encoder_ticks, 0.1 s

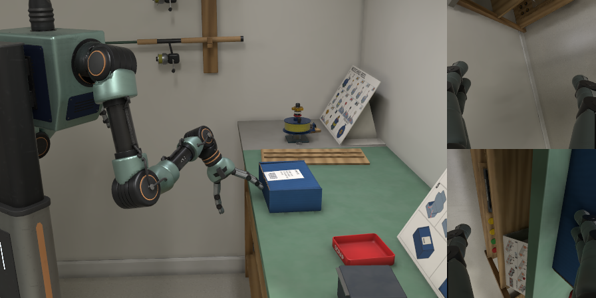R joints -14 18 119 -9 -85 55, 420 -392 5, 35 -40 -85, 56 -64 53, 126, tips 0 -75 145, 12 73 147, -12 73 147. L joints 7 6 137 12 -107 21, 490 225 198, 59 -11 -80, -80 -25 -55, 126, tips 0 75 145, 12 -74 146, -12 -74 146. Torso joints 773. Base. Camera -829 -1230 664, 77 55 -31, 58 -82 -2
1891,2251,3397,1945,1076,2677,126,0,-75,145,12,73,147,-12,73,147,2133,2120,3602,2187,831,2290,126,0,75,145,12,-74,146,-12,-74,146,773,0,0,2048

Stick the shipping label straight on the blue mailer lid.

1881,2227,3438,1924,1047,2662,126,0,-75,146,12,73,147,-12,74,147,2132,2125,3604,2192,832,2294,126,0,75,145,12,-74,146,-12,-74,146,773,0,0,2048
